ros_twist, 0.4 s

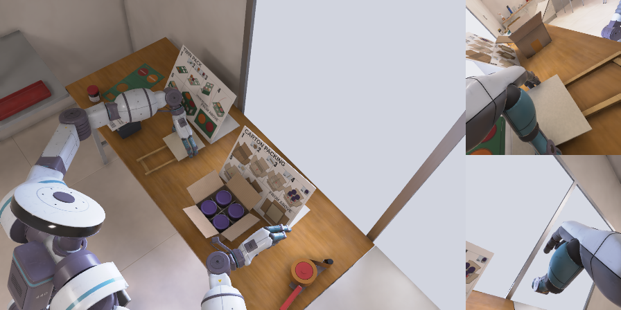R 692 -358 360, 80 -19 -57, 56 -13 82, 44, tips 21 14 153, 22 102 155, 9 54 93. L 763 364 33, -1 -2 -100, 7 100 -2, 119, tips 22 29 143, 30 -141 147, 6 -141 148. Base. Camera 139 -677 1828, 36 40 -84, 78 -62 5

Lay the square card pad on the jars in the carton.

right_twist: {linear: {x: 0.000, y: 0.000, z: 0.000}, angular: {x: 0.00, y: 0.00, z: 0.00}}
right_gripper: {position: 0.044}
right_thumb: {thumb_x: 0.000, thumb_y: 0.000, thumb_z: 0.000}
right_index: {index_x: 0.000, index_y: 0.000, index_z: 0.000}
right_middle: {middle_x: 0.000, middle_y: 0.000, middle_z: 0.000}
left_twist: {linear: {x: -0.008, y: -0.033, z: 0.112}, angular: {x: -0.01, y: -0.03, z: 0.02}}
left_gripper: {position: 0.119}
left_thumb: {thumb_x: 0.000, thumb_y: 0.000, thumb_z: 0.000}
left_index: {index_x: 0.000, index_y: 0.000, index_z: 0.000}
left_middle: {middle_x: 0.000, middle_y: 0.000, middle_z: 0.000}
cmd_vel: {linear: {x: 0.000, y: 0.000}, angular: {z: 0.000}}
